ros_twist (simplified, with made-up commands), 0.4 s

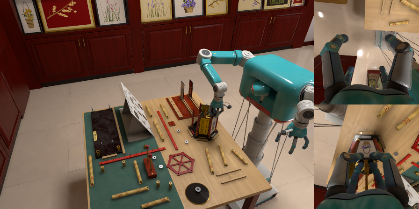R 391 -88 196, 1 0 -100, 93 -37 1, 22, tips 0 -18 123, 18 0 123, 0 18 123, -17 0 123. L 315 403 343, -1 -1 -100, 67 -74 0, 106, tips 0 60 123, 59 0 123, 0 -60 124, -60 0 123. Base. Camera 1228 865 1178, -31 -74 -59, -92 40 -2

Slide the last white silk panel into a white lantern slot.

right_twist: {linear: {x: 0.022, y: -0.103, z: 0.191}, angular: {x: 0.00, y: -0.01, z: -0.45}}
right_gripper: {position: 0.030}
right_thumb: {thumb_x: 0.000, thumb_y: -0.010, thumb_z: 0.000}
right_index: {index_x: 0.009, index_y: 0.000, index_z: 0.000}
right_middle: {middle_x: 0.000, middle_y: 0.009, middle_z: 0.000}
right_ring: {ring_x: -0.009, ring_y: 0.000, ring_z: 0.000}
left_twist: {linear: {x: 0.000, y: 0.000, z: 0.000}, angular: {x: 0.00, y: 0.00, z: 0.00}}
left_gripper: {position: 0.106}
left_thumb: {thumb_x: 0.000, thumb_y: 0.000, thumb_z: 0.000}
left_index: {index_x: 0.000, index_y: 0.000, index_z: 0.000}
left_middle: {middle_x: 0.000, middle_y: 0.000, middle_z: 0.000}
left_ring: {ring_x: 0.000, ring_y: 0.000, ring_z: 0.000}
cmd_vel: {linear: {x: 0.000, y: 0.000}, angular: {z: 0.000}}
